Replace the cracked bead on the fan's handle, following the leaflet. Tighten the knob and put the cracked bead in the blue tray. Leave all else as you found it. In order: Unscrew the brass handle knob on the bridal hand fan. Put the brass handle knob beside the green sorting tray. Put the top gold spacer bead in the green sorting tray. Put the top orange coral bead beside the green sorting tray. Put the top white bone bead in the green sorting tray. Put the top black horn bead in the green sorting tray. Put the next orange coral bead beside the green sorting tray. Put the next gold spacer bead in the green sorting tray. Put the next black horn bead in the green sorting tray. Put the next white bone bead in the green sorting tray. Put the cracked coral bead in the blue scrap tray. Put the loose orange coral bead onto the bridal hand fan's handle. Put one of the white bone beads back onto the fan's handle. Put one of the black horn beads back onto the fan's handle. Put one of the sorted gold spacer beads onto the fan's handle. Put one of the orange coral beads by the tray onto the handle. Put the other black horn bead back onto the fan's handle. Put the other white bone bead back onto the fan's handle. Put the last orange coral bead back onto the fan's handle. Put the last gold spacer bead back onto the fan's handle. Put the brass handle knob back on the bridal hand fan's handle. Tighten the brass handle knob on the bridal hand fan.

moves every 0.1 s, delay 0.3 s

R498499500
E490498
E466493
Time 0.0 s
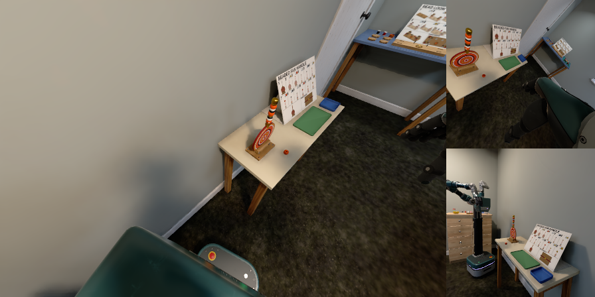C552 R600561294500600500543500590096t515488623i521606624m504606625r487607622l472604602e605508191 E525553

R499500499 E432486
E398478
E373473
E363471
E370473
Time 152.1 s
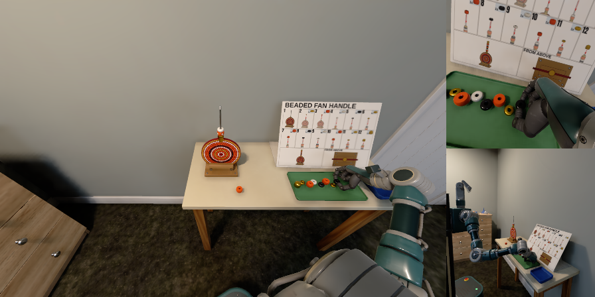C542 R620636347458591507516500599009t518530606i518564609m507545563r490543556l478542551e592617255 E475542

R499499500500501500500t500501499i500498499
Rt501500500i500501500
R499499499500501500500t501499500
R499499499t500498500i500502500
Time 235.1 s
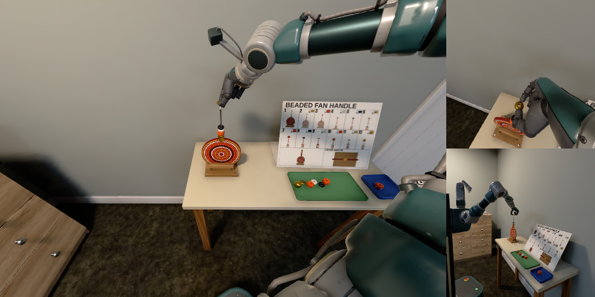C542 R497553368458591501503501600008t517530607i518561609m507544567r490542559l479540553e581497290 E475542

R501504498
R501504498
R500505498
R499505498
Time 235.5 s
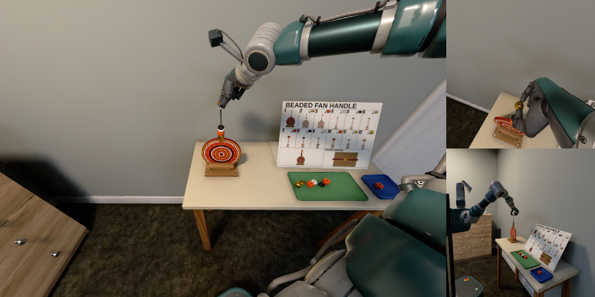C542 R498555367457590501502500600008t517530607i518561609m507544568r490541560l478540555e581498290 E475542

R499505499
R499503499
hold
R499500498
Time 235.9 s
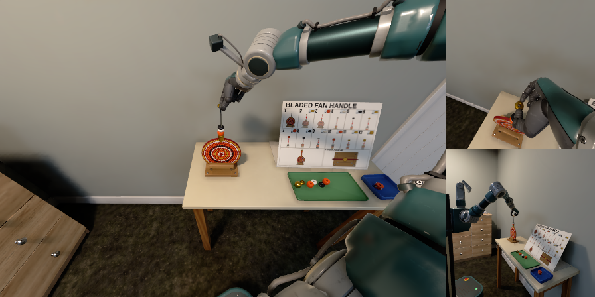C542 R498557367458591501503501600008t517530607i518561609m507544568r490541560l478540555e581498290 E475542

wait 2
R500499499
hold
R500502499
R499506498
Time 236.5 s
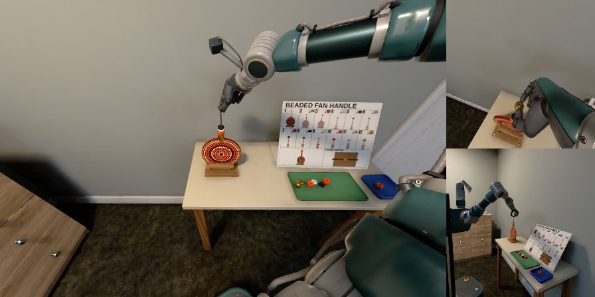C542 R498557367458591501503500600008t517530607i518561609m507544568r490541560l478540555e581498291 E475542

R499513498
R499520498
R499525498e504512510
R499527498500499500500e506516512
R500524498e504512510
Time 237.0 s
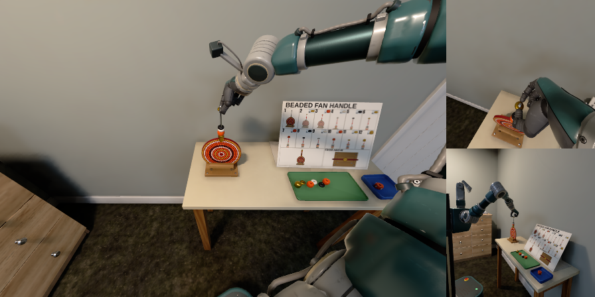C542 R498561367458591501503500600008t517530607i518561609m507544568r490541560l478540555e580498292 E475542

R499520498
R499515498
R499511498
R499507498
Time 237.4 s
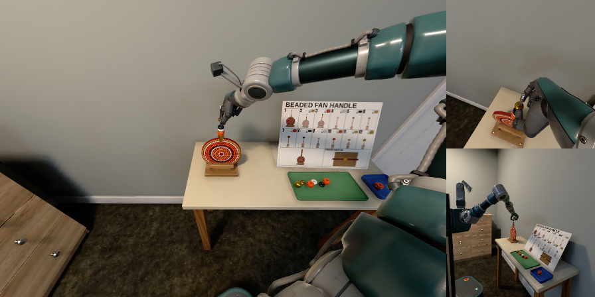C542 R498571367458591500502500600008t517530607i518561609m507544568r490541560l478540555e581502295 E475542

hold
hold
R499500499
hold
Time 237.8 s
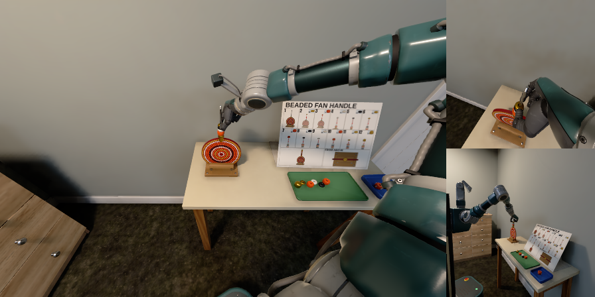C542 R497575367457590501502500600008t517530607i518561608m507544568r490541560l478540555e580503297 E475542

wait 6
Ri501495498l501500500
R499500498500501500500t500501499i500497499
R499501498t500499500i500501500l499500500
R499501498500501500500l499500500
R501500498t500498500i500502500
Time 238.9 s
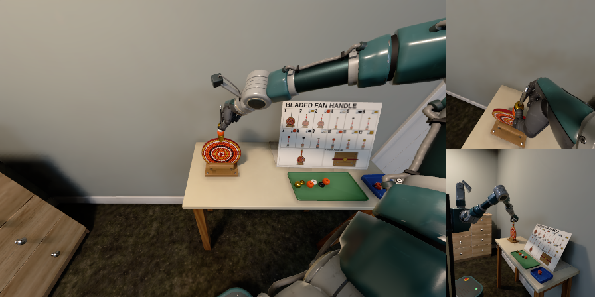C542 R497575368458591501502500600008t517530607i518561608m507544568r490541560l478540555e580503297 E475542

R506498498t500497500i500503500
R513496498t500496500i500504500
R526496498t499492500i498509499m500500503r500500502l501500502
R538497497i498509499m500500504r500498503l501499503
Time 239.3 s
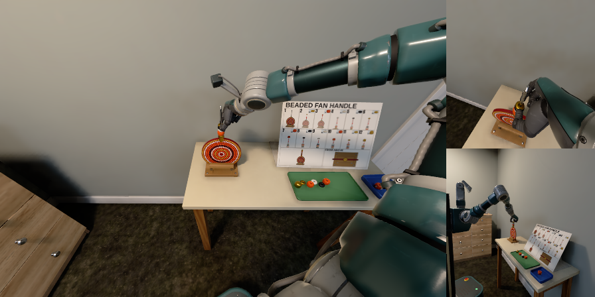C542 R498575367458591501503501600010t517529607i518563608m507544568r490541560l477540555e581503296 E475542

R547506494500499500500m499500505r501498503l501499503
R550514491501498500500t500499500i500503500r500499503l501499503e544537475
R549522489500497500500m500500502r500500502l501500502e540539473
R548524488500496499500m500500501r500500502e532531471
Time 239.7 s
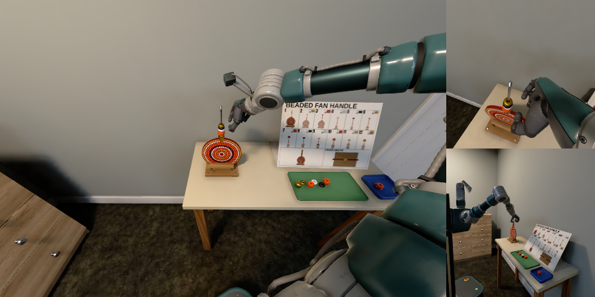C542 R510575367457590501503500600023t516521607i517572607m507544571r490540562l478539557e594511289 E475542

R547526488500496499500r500501502e522517470
R548525488500497499500
R550526489500497499500
R551526489500497499500
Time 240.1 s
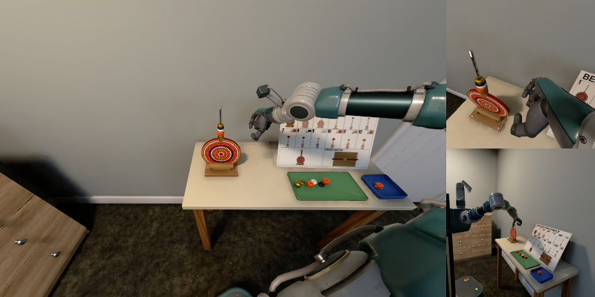C542 R530584363457590499498500600024t516520607i517574608m506544574r490540565l479539559e607523277 E475542

R551526489500497499500
R550525489500497499500
R550525489500497499500
R550526489500497499500
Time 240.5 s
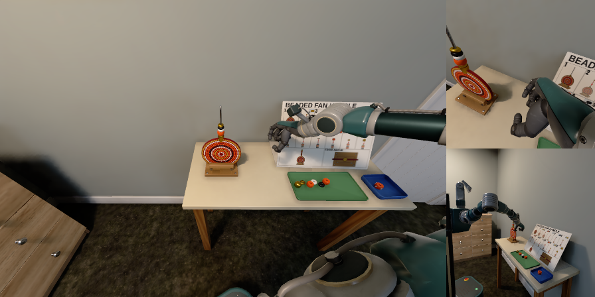C542 R551594359457590497494500600024t516520607i517574608m506544574r490540566l479539559e612525266 E475542

R550527488500497499500
R550526488500496499500
R550526489499496499500
R550525489499497499500
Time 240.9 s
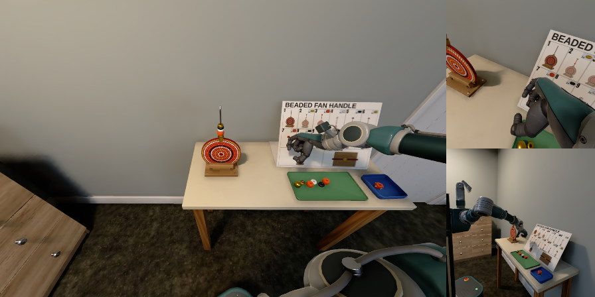C542 R571605354457590496490500600024t516520607i517574608m506544574r490540566l479539559e616534258 E475542

R550526489500497498500
R549526489500497498500
R543528491500497499500
R533528493500497500500e502526506
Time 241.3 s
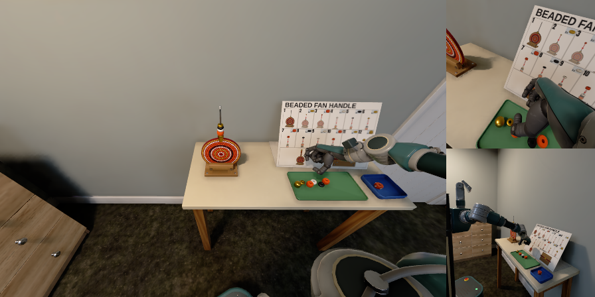C542 R591615350457590493486500599024t516520607i517574608m506544574r490540566l479539559e618542253 E475542

R519524496e501524503
R508517498e501520502
R501509499
R499503499
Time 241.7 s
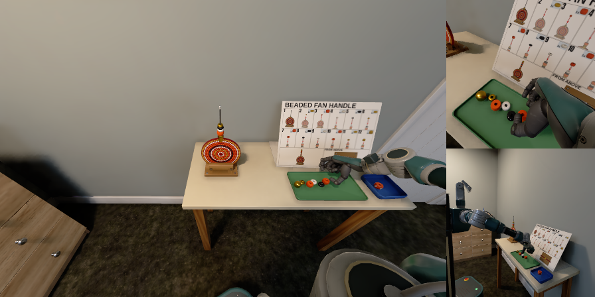C542 R607627346457590492481500598024t516520607i517574608m506544574r490540566l479539559e619552254 E475542

hold
hold
hold
R499503499
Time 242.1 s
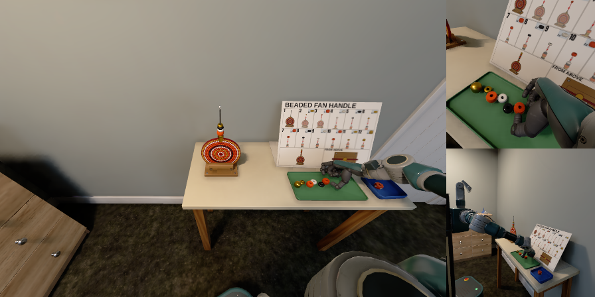C542 R608631346458590492481500598024t516520607i517574608m506544574r490540566l479539559e619554254 E475542

R499508499
R499511499
R499510500
R499506500
hold
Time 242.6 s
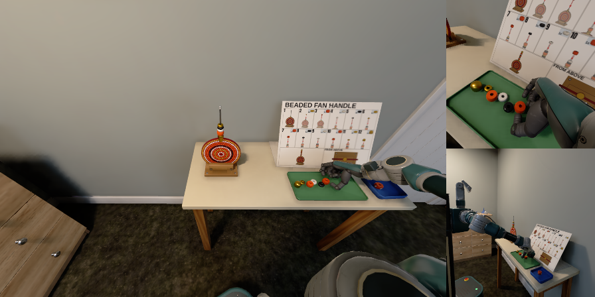C542 R608633346458590492481500598024t516520607i517574608m506544574r490540566l479539559e619555255 E475542

hold
hold
R499499499500501499500t501505499i500495500
hold
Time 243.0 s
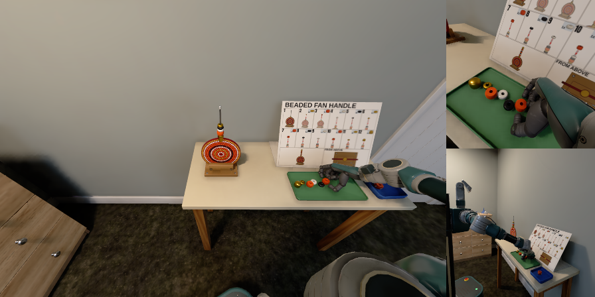C542 R608635346458590492481500598024t516520607i517574608m506544574r490540566l479539559e619556255 E475542

R499499499500501500500t501505500i501495500
Ri500495500
Ri500495500
Rt500501500i500495500
Rt499499499i500499499
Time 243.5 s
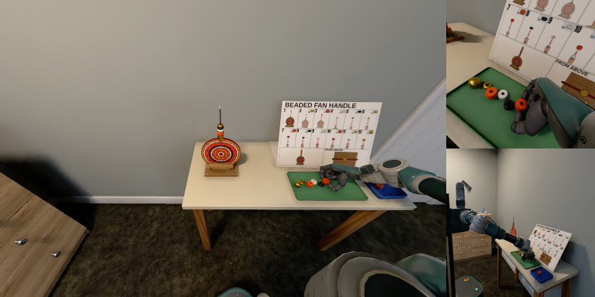C542 R608635346458590492482500598016t517525606i517569608m506544574r490540566l479539559e619555255 E475542

Rt500502498i501498498m500500499r500500498l500500499
Rt500503498i501497498m500500497r500500497l501500497
R499498500
R499493500t500504499i500495499m500500497r500500497
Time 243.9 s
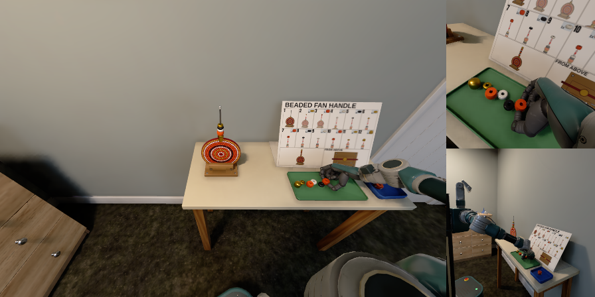C542 R608635346458590493483500598015t517525606i517566608m506544574r490540566l479539559e619555255 E475542

R498486500m500500497r500500497l500500498
R492476501m500500497l500500498
R483468502500501500500m500500497r500500497l500500498
R471464505500502500500m500500497l500501498
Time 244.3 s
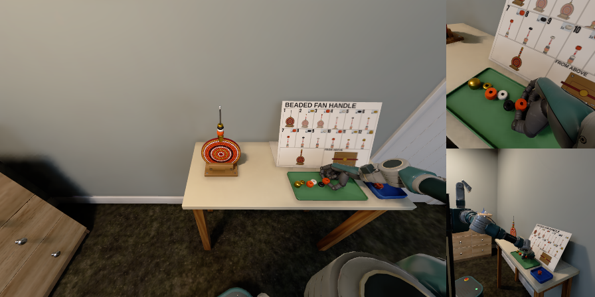C542 R608634346458590493483500598013t517527606i517565607m506544570r490540563l479539556e619554254 E475542

R461464507500502500500m500500497r500501497l500501498
R455464508500502500500
R454464508500503500500i501494498m500500497r500501498l500501498
R454464508500503501500
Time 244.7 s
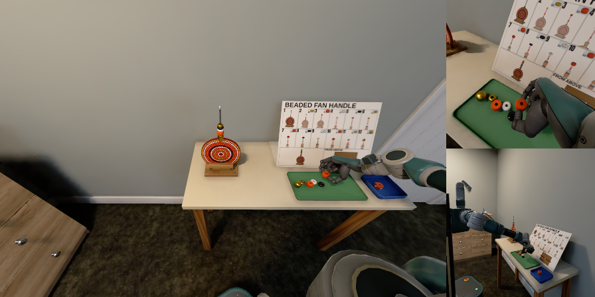C542 R600621348458591493484500599012t517528606i517566608m506544566r490540560l479540554e619548251 E475542

R455465508500502501500
R455465508500502501500m500501499r499501499l500501499
R454465508501503500500
R454464508501503501500
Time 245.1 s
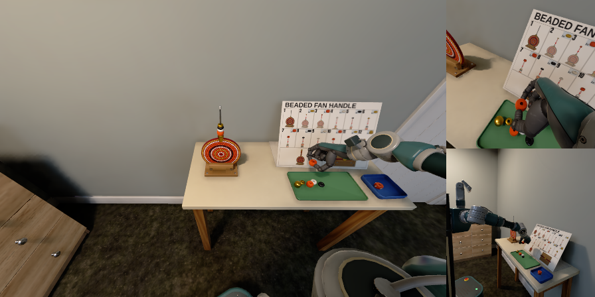C542 R583607351458591494488501599012t517528606i517565608m506544563r490541557l478541552e618540252 E475542

R455464507500502501500r500501499
R455464507500502501500
R455464508500503501500
R455464508500503501500
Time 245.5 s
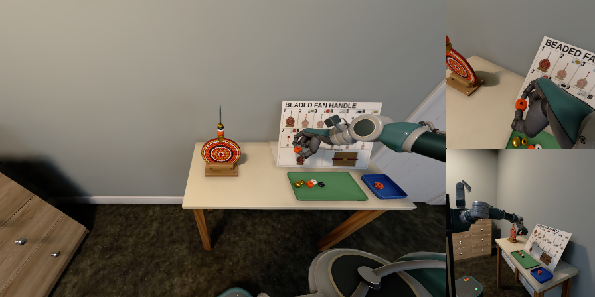C542 R565592355458591496491500600013t518528606i517565608m506545562r490542556l478542551e617534257 E475542

R455465508500503500500
R455465508
R455465508501502501500
R458466507501503501500
